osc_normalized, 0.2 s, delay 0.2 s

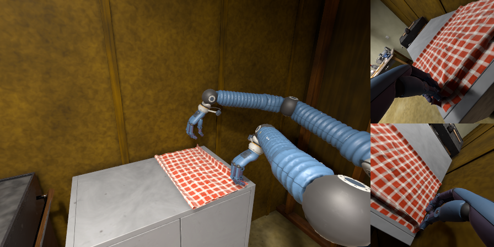R 698 -719 1009, -14 -21 -97, 93 30 -20, 28, tips 15 20 144, 23 63 142, 6 63 142, -11 64 138. L 540 -395 925, -2 0 -100, -96 -28 2, 0, tips 14 -33 144, 23 -47 143, 6 -48 143, -10 -42 137. Camera 796 334 1455, -2 -94 -33, -100 2 -1

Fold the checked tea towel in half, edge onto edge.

[0.000, 0.000, 0.000, 0.000, 0.000, 0.000, 0.51, 0.000, 0.000, 0.000, 0.000, 0.000, 0.000, 0.000, 0.000, 0.000, 0.000, 0.000, 0.000, -0.002, -0.004, 0.081, -0.030, 0.068, 0.000, 1.00, 0.000, 0.000, 0.000, 0.000, 0.000, 0.000, 0.000, 0.000, 0.000, 0.000, 0.000, 0.000]
